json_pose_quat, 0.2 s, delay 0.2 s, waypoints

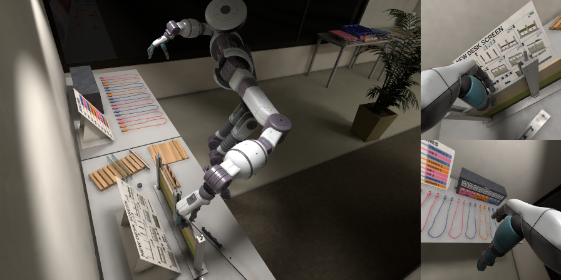R 562 -407 351, 0 0 -100, 100 0 0, 119, tips 21 -14 152, 30 130 154, 6 130 155. L 298 997 213, -4 -1 -100, -92 -39 4, 11, tips 21 -42 153, 30 -74 155, 5 -74 154. Base. Camera 309 1618 1150, -9 -77 -63, -100 5 8
{"right": {"position": [0.562, -0.407, 0.351], "rotation": [0.000, 0.707, 0.707, 0.000], "gripper": 0.119, "thumb": [0.021, -0.014, 0.152], "index": [0.030, 0.130, 0.154], "middle": [0.006, 0.130, 0.155]}, "left": {"position": [0.298, 0.997, 0.213], "rotation": [0.015, 0.835, -0.550, -0.016], "gripper": 0.011, "thumb": [0.021, -0.042, 0.153], "index": [0.030, -0.074, 0.155], "middle": [0.005, -0.074, 0.154]}, "base": [0.000, 0.000, 0.000]}

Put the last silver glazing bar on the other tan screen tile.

{"right": {"thumb": [0.021, -0.013, 0.152]}, "left": {"position": [0.307, 0.987, 0.253], "rotation": [0.016, 0.835, -0.550, -0.019], "gripper": 0.012, "thumb": [0.022, -0.042, 0.153], "middle": [0.005, -0.073, 0.154]}}
